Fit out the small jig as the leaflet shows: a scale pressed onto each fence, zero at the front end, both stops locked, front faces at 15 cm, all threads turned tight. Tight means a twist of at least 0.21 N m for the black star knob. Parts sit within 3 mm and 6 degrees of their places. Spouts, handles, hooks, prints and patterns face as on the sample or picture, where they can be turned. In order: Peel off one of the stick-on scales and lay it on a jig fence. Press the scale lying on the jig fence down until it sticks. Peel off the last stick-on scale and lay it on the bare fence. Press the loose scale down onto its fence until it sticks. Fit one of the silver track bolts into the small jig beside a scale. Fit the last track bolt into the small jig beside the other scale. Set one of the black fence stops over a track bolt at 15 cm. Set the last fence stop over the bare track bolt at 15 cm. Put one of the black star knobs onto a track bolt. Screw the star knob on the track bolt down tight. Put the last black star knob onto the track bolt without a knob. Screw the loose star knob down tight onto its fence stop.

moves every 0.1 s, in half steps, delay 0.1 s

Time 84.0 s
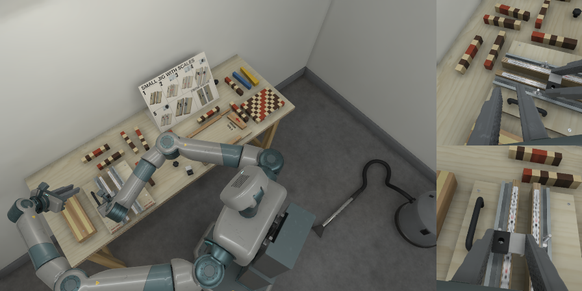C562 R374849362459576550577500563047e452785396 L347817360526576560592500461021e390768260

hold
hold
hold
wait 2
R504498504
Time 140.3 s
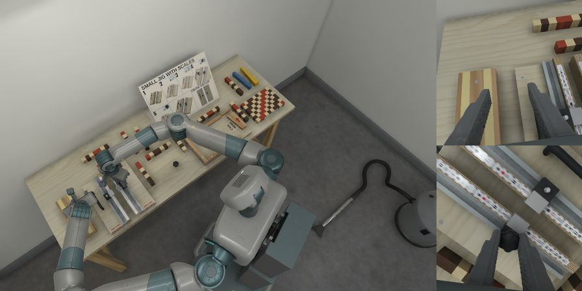C562 R385854380499600499415500553027e460783423 L344839357459577550577499564056e394764245

R504498502500656498500
R504500502500654498500
R504500502500654498500
R504500500502654500500
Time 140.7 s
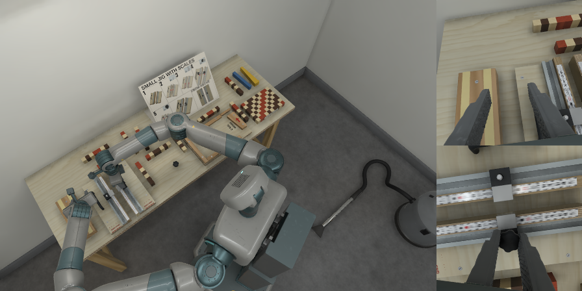C562 R385855380499600499480501598027e460783423 L344839357459577550577499564056e394764245

R506500500502656500500
R506500500500656500500
R506500500500656500500e496510492
R506500500500656498500
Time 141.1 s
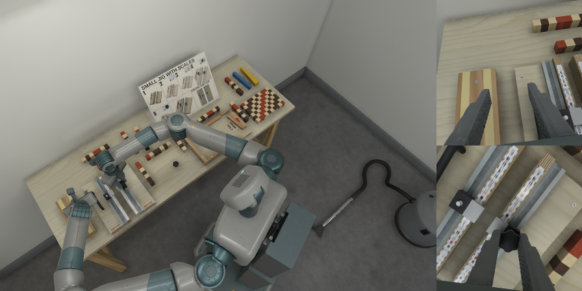C562 R385855380499600500557500582027e460783423 L344839358459577550577499564056e394764245

R504500500500656498500
R504500500498656498500
R504500500500654500500
R504500500500654500500
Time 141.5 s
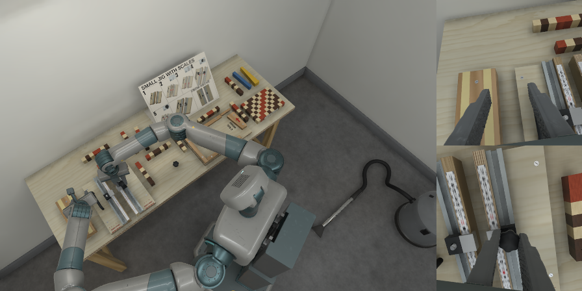C562 R385855380500600501599500516027e460784422 L344839357459577550577499564056e394764245

R504500500500648500500
R504500500500610500500
R504498500500568500500
hold
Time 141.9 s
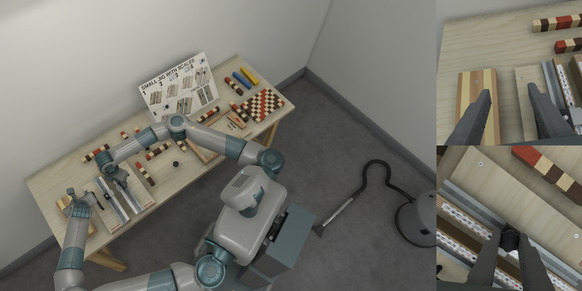C562 R385855380500600501589500454027e460784422 L344839357459577550577499564056e394764245

hold
hold
hold
hold
R504498500498500500514
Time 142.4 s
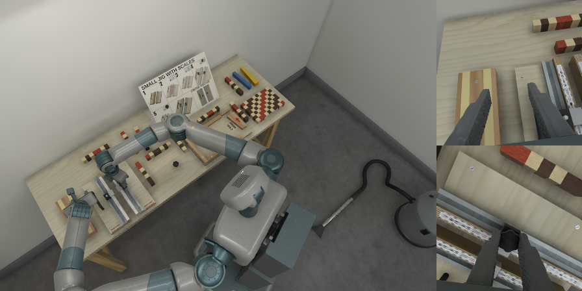C562 R385855380500600501586500449027e460784422 L344839358459577550577499564056e394764245

hold
hold
R502498500500500500500
R502498500500492500500
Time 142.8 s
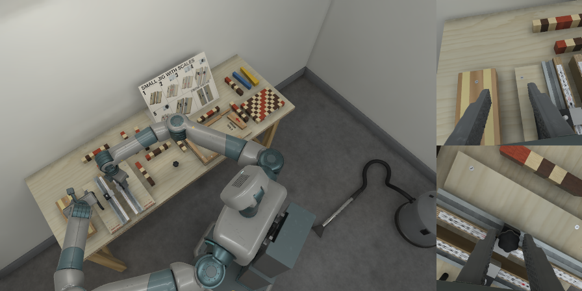C562 R385855380500600500586500449041e460784422 L344839358459577550577499564056e394764245

R502498500500454500500
R504498500500412500500
R504498500500374500500
R504498500500356500500
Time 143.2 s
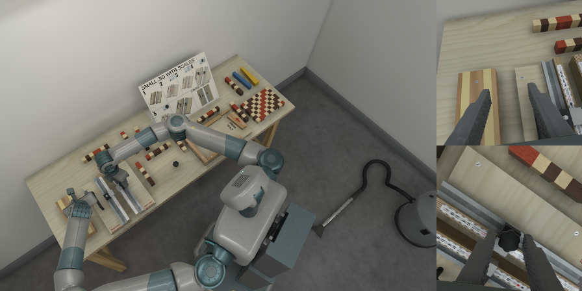C562 R385855380501600500596499472041e460784422 L344839357459577550577499564056e394764245

R502498502500348502500
R502498500500346502500
R502498502500346502500
R504498500500346500500
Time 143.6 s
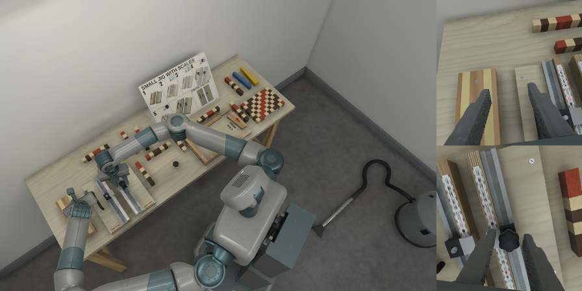C562 R385855380500600500588500548041e460784422 L344839357459577550577499564056e394764245

R504498500500346500500
R504498500500344500500
R504498500500344500500
R504498500500344500500
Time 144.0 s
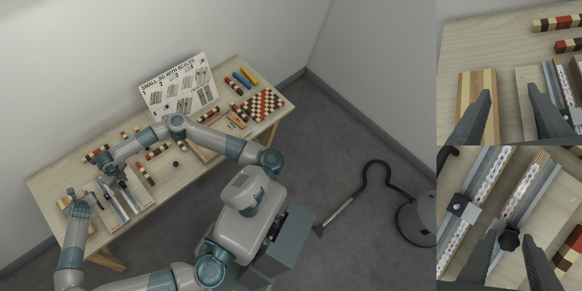C562 R385855380500600500526500596041e460784422 L344839357459577550577499564056e394764245

R504496500500344500500
R502496500500346500500
R502498500500346500500
R502498500500346500500
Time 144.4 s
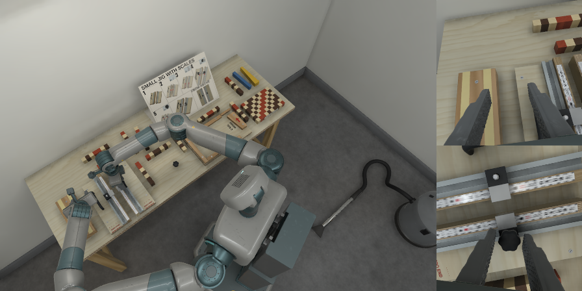C562 R385855380500600500449500586041e460784422 L344839357459577550577499564056e394764245

R504498500500344500500
R504498500500344500500
R504498500500344500500
R504498502500344500500
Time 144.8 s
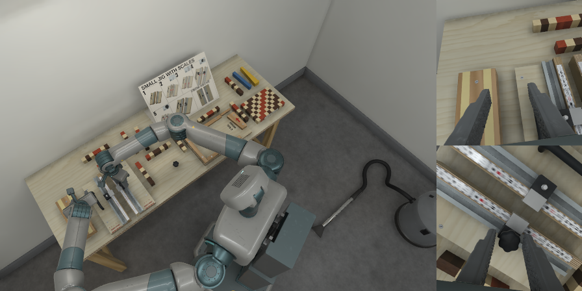C562 R385855380500600500402500522041e460784422 L344839357459577550577499564056e394764245

R504498502500344500500
R504498502500346500500
R504498500500346500500
R504498500500346500500
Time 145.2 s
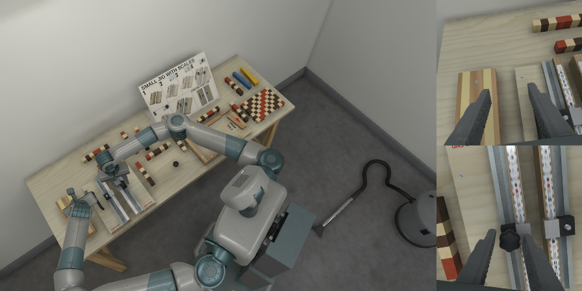C562 R385855380500600500417500445041e460784422 L344839358459577550577499564056e394764245

R504498500500344500500
R502498500500352500500
R502498500500390500500
R502498500500434500500
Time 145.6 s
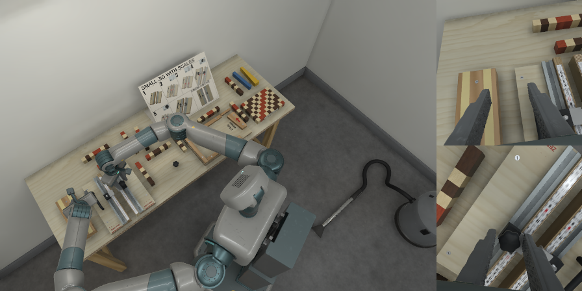C562 R385855380500600500481500402041e460784422 L344839358459577550577499564056e394764245

hold
hold
hold
R504496500500498500493
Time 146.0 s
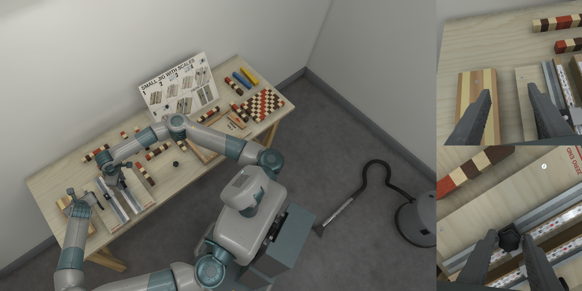C562 R385855380501600500500500400041e460784422 L344839357459577550577499564056e394764245

hold
R504496500500500500493
hold
R504498502500500500493
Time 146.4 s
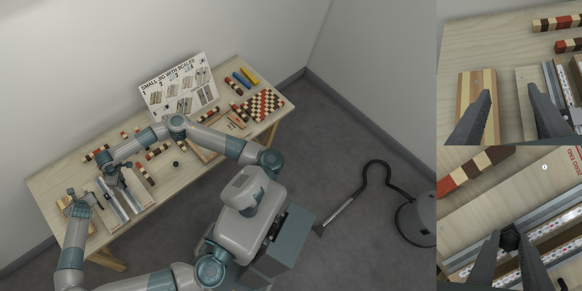C562 R385855380501600500501500400028e460784422 L344839357459577550577499564056e394764245

hold
R502498502500508500500
R502498500500546500500
R504498500500590500500
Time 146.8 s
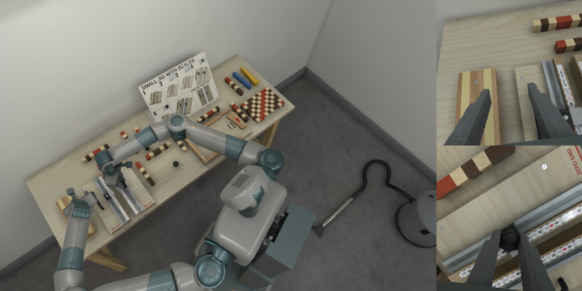C562 R385855380501600500496500400027e460784422 L344839357459577550577499564056e394764245

R504498500500626500500
R504498500500644500500
R504498500500650500500
R504498502500654500500
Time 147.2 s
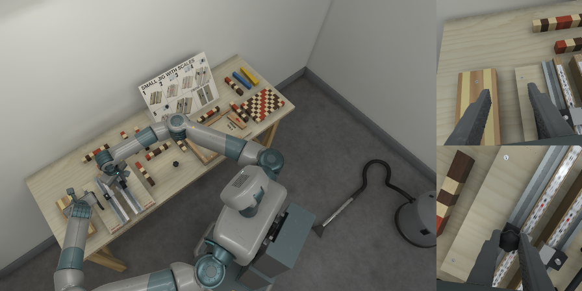C562 R385855380500600499434500425027e460784422 L344839357459577550577499564056e394764245

R504498502500654500500
R504498502500654500500
R504498502500656500500
R504498502500656500500
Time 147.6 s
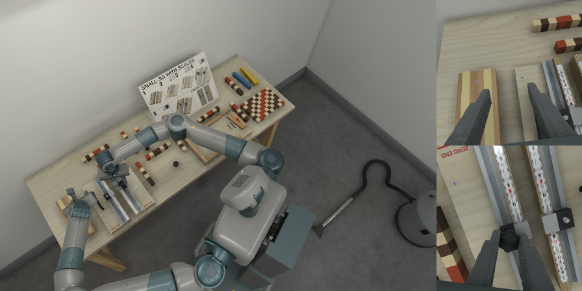C562 R385855380500600499400500495027e460784423 L344839357459577550577499564056e394764245

R504498502500656500500
R504498502500656498500
R504498502500656498500
R504498502500656498500
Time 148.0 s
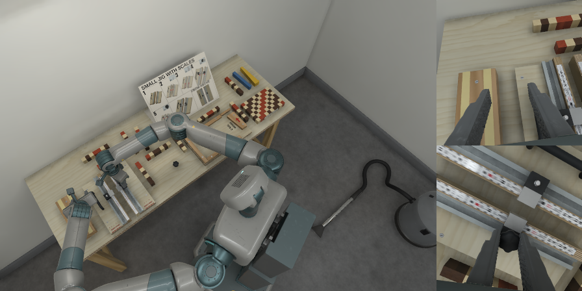C562 R385855380499600499428500569027e460784423 L344839357459577550577499564056e394764245

R504498502502654500500
R504498500502654500500
R504498500502654500500
R504498500500656500500
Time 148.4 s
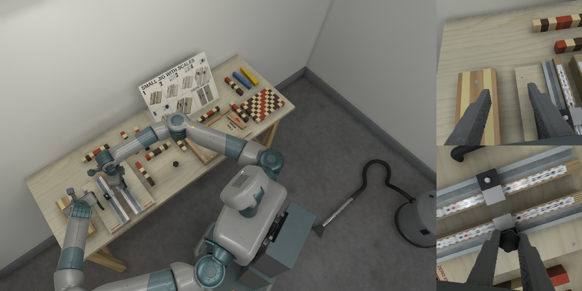C562 R385855380499600500499500600027e460784422 L344839358459577550577499564056e394764245

R504498500500656500500
R504498500500656500500
R504498500500656500500
R504498500500656500500
